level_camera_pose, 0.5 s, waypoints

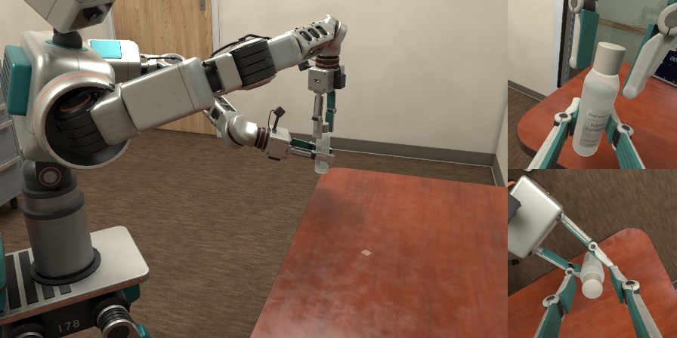R 193 511 1341, 0 100 -1, 59 1 81, 54. L 205 591 1339, 96 27 -1, -1 -1 -100, 36. Camera 700, 0 43 90, 100 1 0
R548628585500600499559501581054 L551648585596527499499499400036

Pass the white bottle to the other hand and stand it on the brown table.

R548635585500600500545500589054 L551648585596527499499499400027
